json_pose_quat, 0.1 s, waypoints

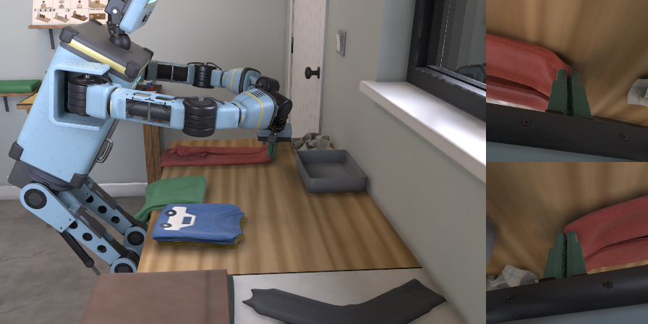R 630 -60 37, -5 36 -93, -100 0 5, 3. L 624 71 38, -4 -36 -93, 100 0 -5, 4. Base. Camera 458 -1603 602, 4 93 -36, 100 -5 0
{"right": {"position": [0.630, -0.060, 0.037], "rotation": [0.114, -0.693, 0.697, 0.147], "gripper": 0.003}, "left": {"position": [0.624, 0.071, 0.038], "rotation": [0.114, 0.691, 0.699, -0.146], "gripper": 0.004}, "base": [0.000, 0.000, 0.000]}

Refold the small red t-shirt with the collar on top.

{"right": {"position": [0.611, -0.062, 0.082], "rotation": [0.142, -0.699, 0.692, 0.115], "gripper": 0.000}, "left": {"position": [0.606, 0.073, 0.081], "rotation": [0.139, 0.696, 0.695, -0.118], "gripper": 0.000}, "base": [0.000, 0.000, -0.001]}
